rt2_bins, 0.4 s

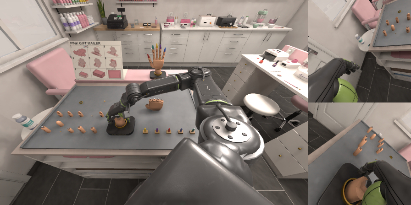R 447 -143 57, 0 0 -100, 70 72 0, 81, tips 15 -2 125, 24 94 126, 6 93 125, -10 41 60, -21 39 55. L 389 376 215, 0 0 -100, -100 0 0, 96, tips 15 12 123, 21 -106 124, 4 -106 125, -13 -107 122, -28 -104 102. Base. Head -44 46. Camera 80 -55 540, 50 -48 -72, -69 -72 0

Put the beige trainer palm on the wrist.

0 128 128 178 128 128 128 47 128 129 128 128 128 128 128 128 128 128 128 129 128 128 130 128 128 128 128 128 128 0 128 128 128 128 128 128 128 128 128 128 128 128 128 128 128 128 128 128 128 128
